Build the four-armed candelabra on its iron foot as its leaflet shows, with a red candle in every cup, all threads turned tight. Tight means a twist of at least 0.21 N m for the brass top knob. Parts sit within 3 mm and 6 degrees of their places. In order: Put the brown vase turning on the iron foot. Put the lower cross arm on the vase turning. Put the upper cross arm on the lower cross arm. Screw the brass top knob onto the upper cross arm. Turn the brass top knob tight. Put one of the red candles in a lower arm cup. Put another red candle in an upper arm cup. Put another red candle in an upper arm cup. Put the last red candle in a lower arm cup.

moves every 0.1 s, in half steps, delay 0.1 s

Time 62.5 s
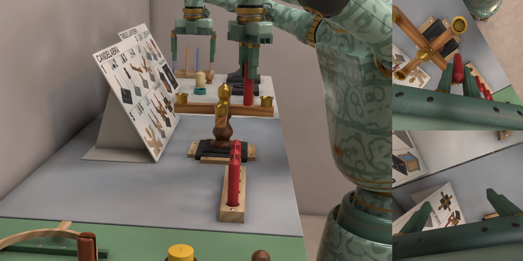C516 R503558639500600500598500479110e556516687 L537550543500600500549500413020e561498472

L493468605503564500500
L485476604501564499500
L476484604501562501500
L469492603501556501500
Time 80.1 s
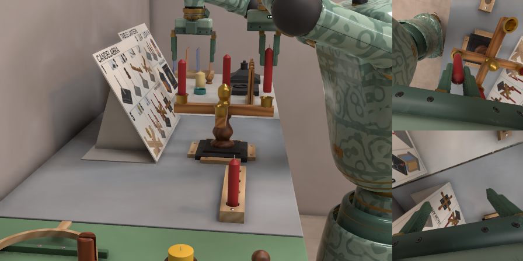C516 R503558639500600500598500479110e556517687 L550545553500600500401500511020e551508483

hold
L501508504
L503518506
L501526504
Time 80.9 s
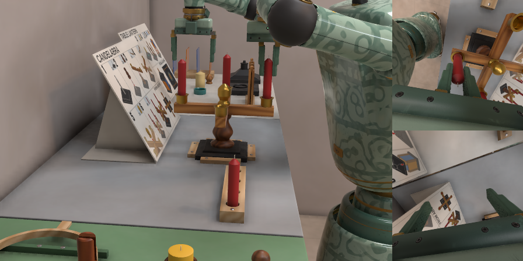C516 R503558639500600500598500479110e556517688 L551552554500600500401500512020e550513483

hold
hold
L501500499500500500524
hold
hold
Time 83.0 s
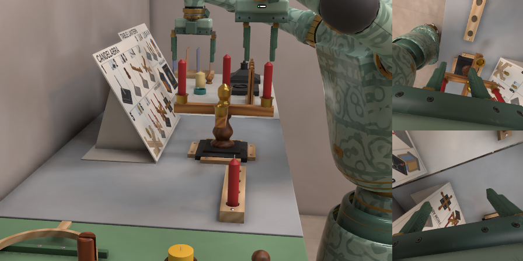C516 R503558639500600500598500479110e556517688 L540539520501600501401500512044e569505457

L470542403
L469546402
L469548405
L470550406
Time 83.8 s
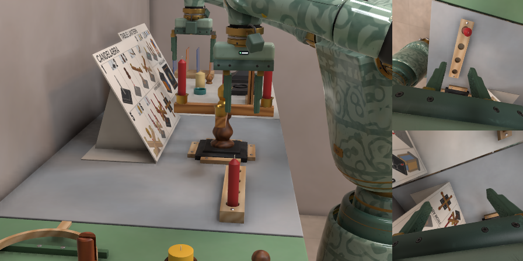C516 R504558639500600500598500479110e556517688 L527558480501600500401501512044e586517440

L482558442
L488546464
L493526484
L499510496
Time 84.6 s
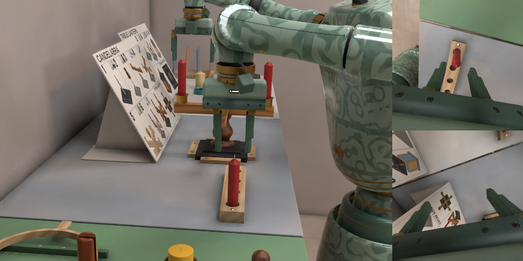C516 R504558639500600500598500479110e556517688 L522571467500600500401500512044e589523438

L507552501
L503552500
L500546500
L500534500
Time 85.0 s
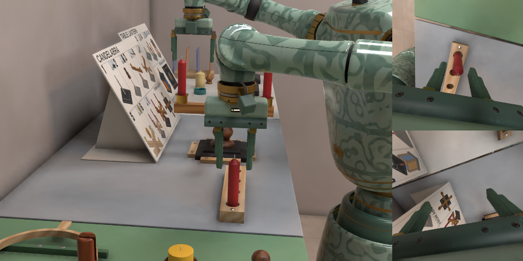C516 R504558639500600500598500479110e556517688 L523581467500600500401500512044e590528437

L501518501
hold
hold
L501498499500500500460
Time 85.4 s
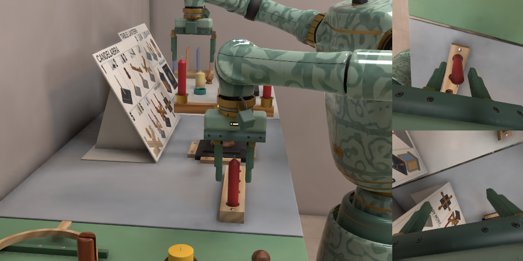C516 R503558639500600500598500479110e556517688 L523586467500600500401500512044e590530437

L501498499500500500460
L500498500500500500474
hold
L501496501
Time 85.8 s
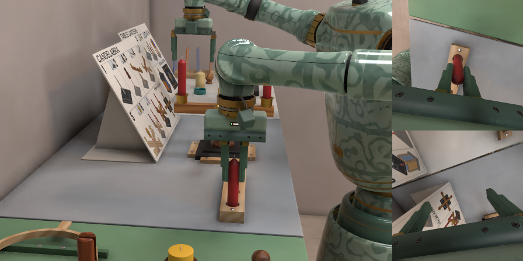C516 R503558639500600500598500479110e556517688 L523586467500600500401500512020e590530437

L503478500
L501458501
L500436508
L500422520
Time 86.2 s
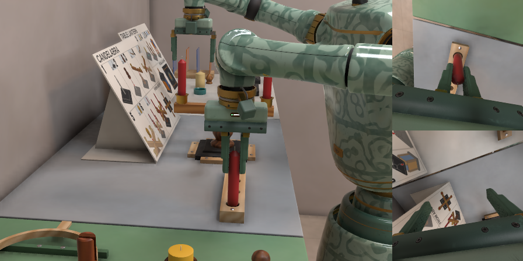C516 R504558639500600500598500479110e556517688 L523580467500600500401500512020e590528437

L500414537
L499416557
L498420572
L498428581
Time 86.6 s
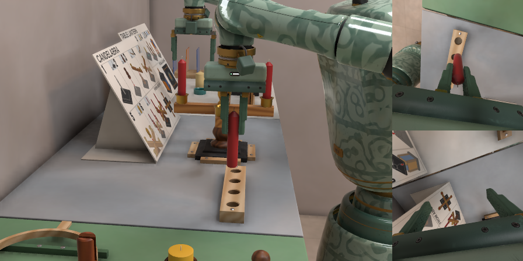C516 R504558639500600500598500479110e556517688 L523563476500600500401500512020e586521440

L498436586
L499442591
L497450595e453464546
L497456600
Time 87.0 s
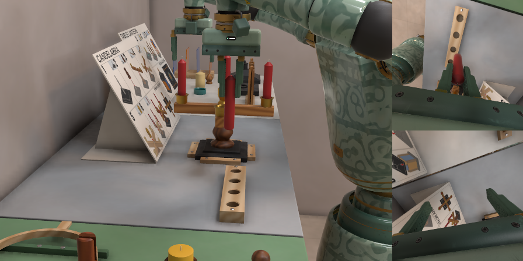C516 R503558639500600500598500479110e556517687 L522550495500600500401500512020e577514447

L496466602
L497472603
L499484602
L497494598
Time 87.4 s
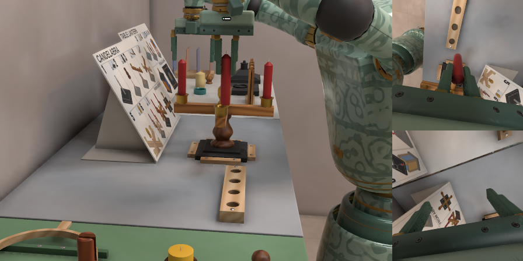C516 R503558639500600500598500479110e556517688 L521543516500600500401500512020e566507459

L498506575
L498512549
L500510523
hold
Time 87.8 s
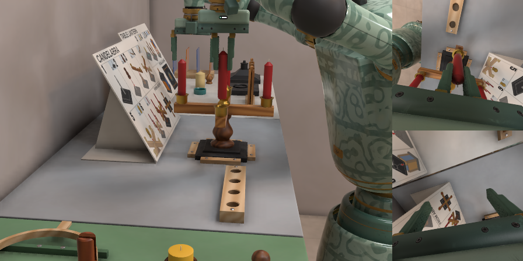C516 R503558639500600500598500479110e556517688 L521545530500600500401500512020e558507470

hold
hold
L500510497
L501520496
L501528496
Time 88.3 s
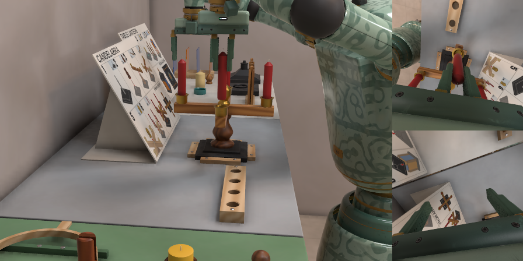C516 R504558639500600500598500479110e556517688 L521545530500600501401500512020e558508470

L501528499
L500530500
L500528500
L501518499
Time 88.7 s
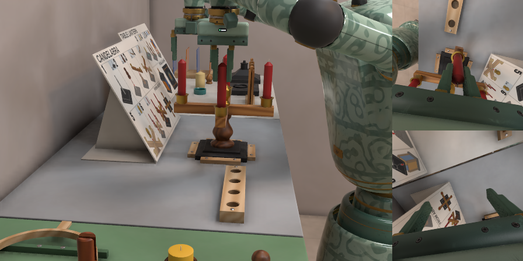C516 R503558639500600500598500479110e556517688 L520552530500600501401500512020e557512469

hold
hold
L503500500497500500524
hold
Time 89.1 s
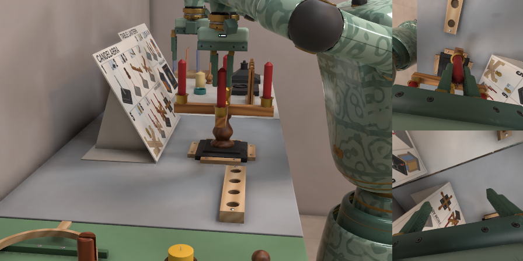C516 R504558639500600500598500479110e556517688 L520554530500600501401500512020e557514468

L501500501500500500500
hold
L501488499
L501470499
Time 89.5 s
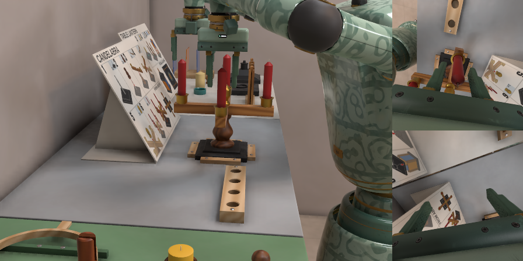C516 R503558639500600500598500479110e556517688 L521554530500600500401500512044e557514468

L501452499
L501442499
L502446490
L505460473
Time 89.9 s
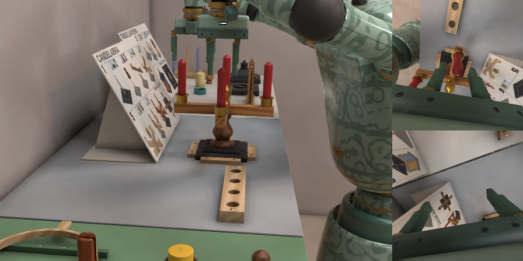C516 R503558639500600500598500479110e556517688 L521546530500600500401500512044e558508469

L508478448
L509492421
L511504405
L513512398
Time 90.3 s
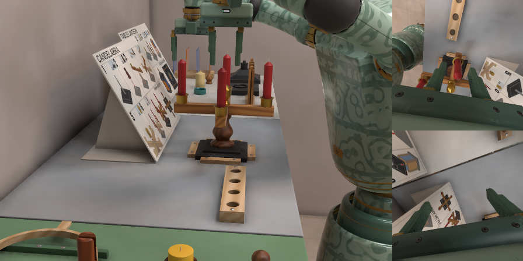C516 R503558639500600500598500479110e556517688 L522540520500600500401500512044e564505463

L513520398
L513524398
L512528401497500500540
L512530401497500500540
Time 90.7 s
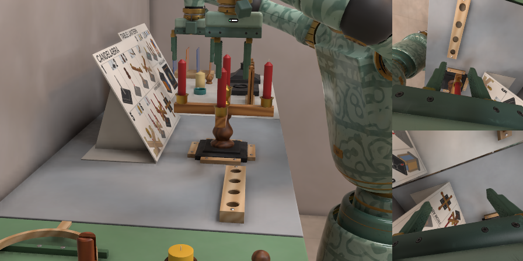C516 R503558639500600500598500479110e556517688 L524544498500600500401500512044e575509450

L512534404500500500540
L511538408500500500526
L509538424
L505536448
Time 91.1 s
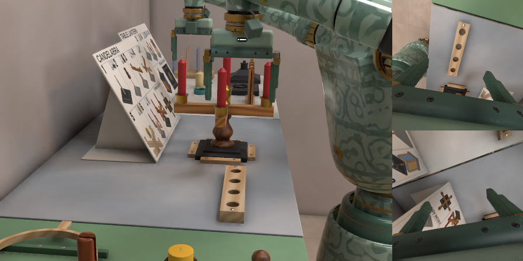C516 R504558639500600500598500479110e556517688 L526552478500600500401500512110e587514441

L503526472
L503512489
hold
hold
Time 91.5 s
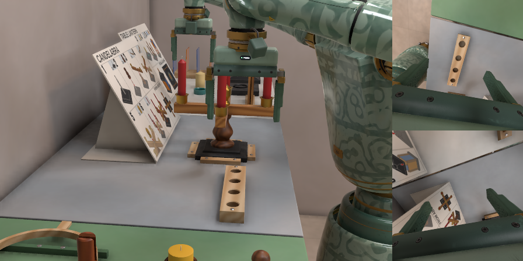C516 R503558639500600500598500479110e556517688 L527557471500600500401500512110e591517438

hold
hold
hold
hold
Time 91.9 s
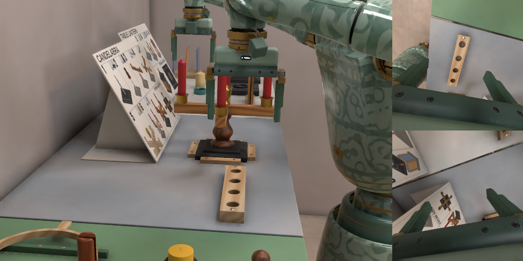C516 R503558639500600500598500479110e556517688 L527557471500600500401500512110e591517438

hold
hold
hold
hold
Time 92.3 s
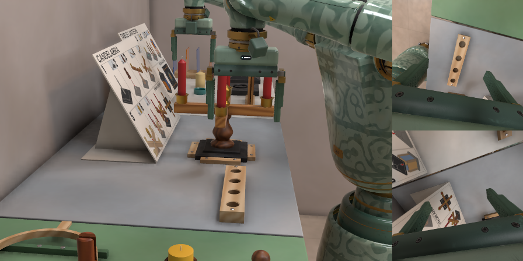C516 R503558639500600500598500479110e556517688 L527557471500600500401500512110e591517438

done
